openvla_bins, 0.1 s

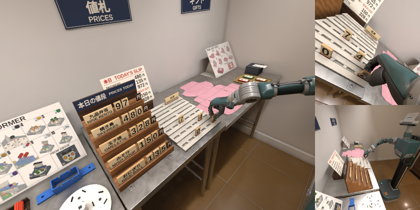R 307 59 780, 2 78 62, -64 -47 61, 3, tips 15 38 124, 23 56 125, 6 57 125, -10 40 64, -21 39 57. Base. Camera 519, -9 -84 -54

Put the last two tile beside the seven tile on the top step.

126 121 123 128 128 128 0 128 128 128 128 127 128 128 127 128 128 128 127 128 128 128 128 128 128
